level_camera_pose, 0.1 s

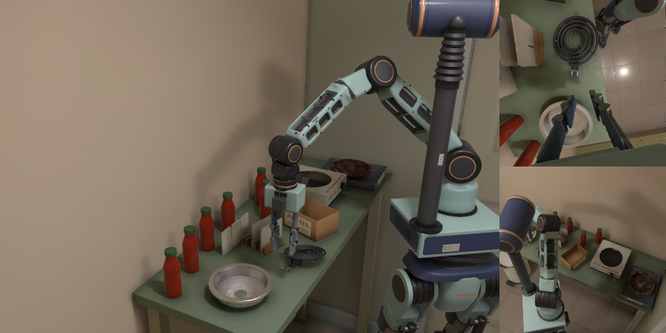R 93 730 1186, 1 100 0, 90 -1 -43, 34. Base. Camera 851, 0 39 92, 100 0 0
R523683547501600500590499457034 B500500500

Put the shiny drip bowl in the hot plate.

R517683535501600500593499463034
